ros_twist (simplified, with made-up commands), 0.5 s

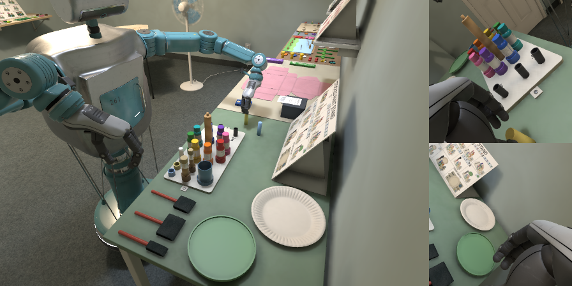R 488 -332 1073, 0 0 -100, 92 39 0, 36, tips 15 21 124, 22 72 125, 4 72 125. L 527 382 846, 0 0 -100, -5 100 0, 28, tips 15 -25 125, 21 -69 125, 4 -69 125. Base. Camera 854 -592 1419, -37 71 -61, 89 45 -1

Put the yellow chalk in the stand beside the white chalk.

right_twist: {linear: {x: 0.000, y: 0.000, z: 0.000}, angular: {x: 0.00, y: 0.00, z: 0.00}}
right_gripper: {position: 0.036}
right_thumb: {thumb_x: 0.000, thumb_y: 0.000, thumb_z: 0.000}
right_index: {index_x: 0.000, index_y: 0.000, index_z: 0.000}
right_middle: {middle_x: 0.000, middle_y: 0.000, middle_z: 0.000}
left_twist: {linear: {x: -0.001, y: 0.000, z: -0.044}, angular: {x: 0.00, y: 0.00, z: 0.00}}
left_gripper: {position: 0.010}
left_thumb: {thumb_x: 0.000, thumb_y: -0.014, thumb_z: 0.000}
left_index: {index_x: 0.000, index_y: 0.014, index_z: 0.000}
left_middle: {middle_x: 0.000, middle_y: 0.015, middle_z: 0.000}
cmd_vel: {linear: {x: 0.000, y: 0.000}, angular: {z: 0.000}}
